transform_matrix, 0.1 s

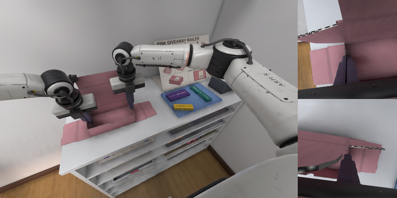R 534 -93 56, 7 0 -100, 1 -100 0, 0. L 542 106 26, 27 0 -96, 1 -100 0, 1. Base. Head -22 42. Camera 147 -31 446, 69 -28 -67, -37 -93 0
right matrix: 0.997 0.015 0.070 0.534 0.015 -1.000 0.001 -0.093 0.070 0.000 -0.998 0.056; gripper: 0.000
left matrix: 0.963 0.006 0.269 0.542 0.005 -1.000 0.003 0.106 0.269 -0.002 -0.963 0.026; gripper: 0.001
base: 0.000 0.000 0.000
head: -0.384 0.734

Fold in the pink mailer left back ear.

right matrix: 0.997 0.015 0.071 0.535 0.015 -1.000 0.001 -0.094 0.071 0.000 -0.997 0.050
left matrix: 0.963 0.003 0.270 0.542 0.003 -1.000 0.001 0.106 0.270 0.000 -0.963 0.024; gripper: 0.032
